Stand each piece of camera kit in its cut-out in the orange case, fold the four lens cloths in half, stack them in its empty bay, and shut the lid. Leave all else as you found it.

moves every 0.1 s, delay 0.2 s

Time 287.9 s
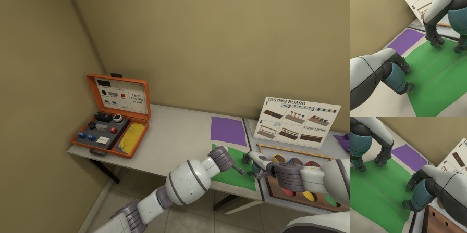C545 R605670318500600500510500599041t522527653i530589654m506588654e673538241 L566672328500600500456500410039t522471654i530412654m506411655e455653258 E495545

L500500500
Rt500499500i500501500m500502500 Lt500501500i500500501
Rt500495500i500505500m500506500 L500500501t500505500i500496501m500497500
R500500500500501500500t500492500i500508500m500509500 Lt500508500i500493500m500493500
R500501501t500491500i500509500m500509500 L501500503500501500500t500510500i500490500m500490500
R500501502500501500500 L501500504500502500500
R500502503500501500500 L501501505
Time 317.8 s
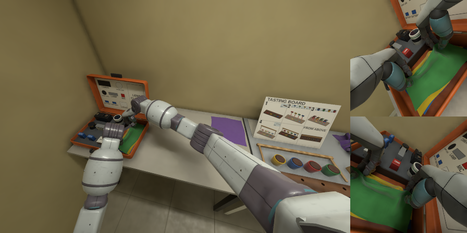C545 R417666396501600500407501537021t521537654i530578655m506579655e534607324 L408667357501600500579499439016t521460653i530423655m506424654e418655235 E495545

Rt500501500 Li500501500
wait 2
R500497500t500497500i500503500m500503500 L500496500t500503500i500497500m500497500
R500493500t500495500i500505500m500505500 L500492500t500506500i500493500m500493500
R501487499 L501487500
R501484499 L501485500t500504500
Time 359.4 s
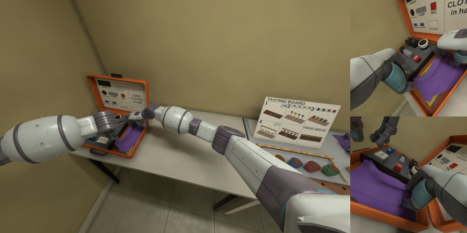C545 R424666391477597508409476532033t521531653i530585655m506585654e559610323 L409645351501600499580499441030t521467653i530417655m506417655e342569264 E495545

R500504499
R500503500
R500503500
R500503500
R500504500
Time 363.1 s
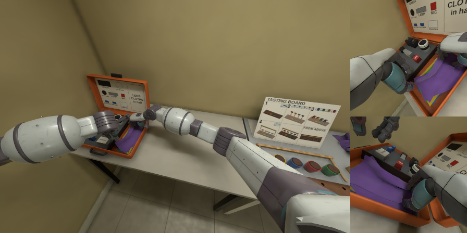C545 R426669392477597508409476532034t522530653i530585655m506585654e560611323 L409645351501600499580499441030t521467653i530417655m506417655e342569264 E495545

R494501501
R494500501
R496501501t500501500
R497501501
R498501501t500502500
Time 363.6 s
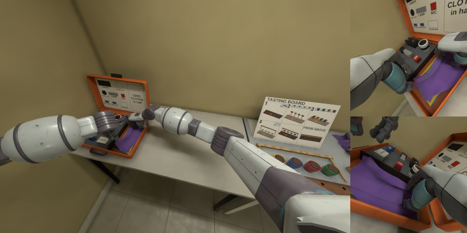C545 R424669392477597508408476532036t521529654i530585655m506585654e557611323 L409645351500600499580499441030t521467653i530417655m506417655e342569264 E495545

hold
hold
Rt500501499
Rt500501499
hold
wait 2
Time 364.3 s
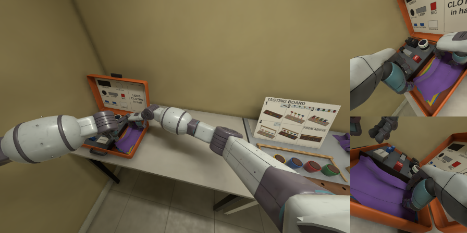C545 R423669392477597508408476532033t521531653i530585655m506585654e556611323 L409645351501600499580499441030t521467653i530417655m506417655e342569264 E495545

hold
R499499500
R500498500
hold
R502499500
R503499500
R504499500
R504500499
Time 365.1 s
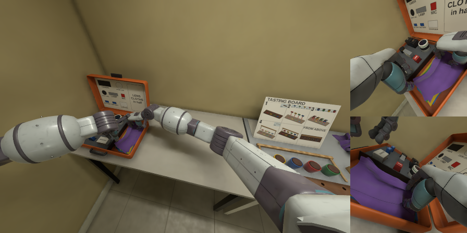C545 R423668392477597508409476532033t521531653i530585655m506585654e557611323 L409645351501600499580499441030t521467653i530417655m506417655e342569264 E495545

R504500499
R503500499
R502500500
R502501500
hold
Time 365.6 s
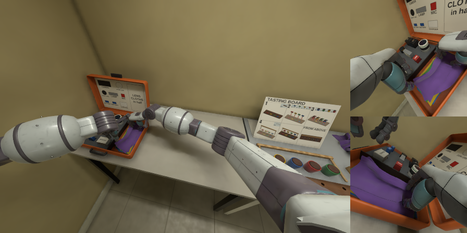C545 R425668392477597508409476532033t521531653i530585655m506585654e559611323 L409645351501600499580499441030t521467653i530417655m506417655e342569264 E495545

hold
Rt500499500
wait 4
R499494499500500499500
R498488498499500498500
R498479498499500497500
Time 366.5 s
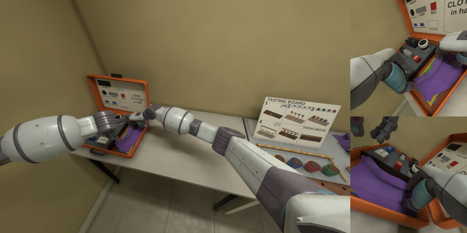C545 R426668392477597508409476532034t521531653i530585655m506585654e559611323 L409645351501600499580499441030t521467653i530417655m506417655e342569264 E495545

R500475498498500495500
R504469498498500494500
R509468498497500493500e505477514
R517473496497501493500
R524480495497501494500
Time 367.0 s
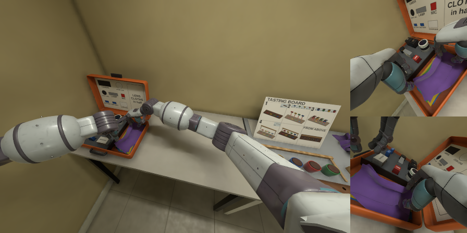C545 R426656391484599506407483533034t521530653i530585655m506585654e560603328 L409645351501600499580499441030t521467653i530417655m506417655e342569264 E495545

R530489493498501495500
R532492493499501496500
R534494493499501497500
R534495492498502497500
R534495492498502497500e530494497
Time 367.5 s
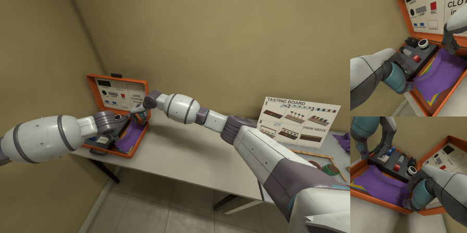C545 R440648388494600503407493535034t521530653i530585655m506585654e572599329 L409645351501600499580499441030t521467653i530417655m506417655e342569264 E495545

R532495492498501497500e529492497
R530496493498501497500
R526496494
R520497495499501498500
R515498497
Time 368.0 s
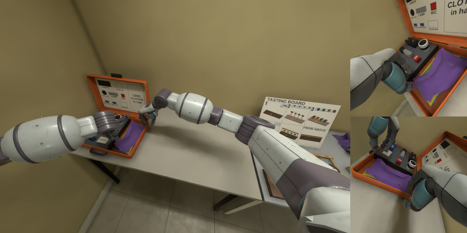C545 R458646383498600501407498538034t521530653i530585655m506585654e586597327 L409645351501600499580499441030t521467653i530417655m506417655e342569264 E495545

R508498498
R504500499
hold
hold
hold
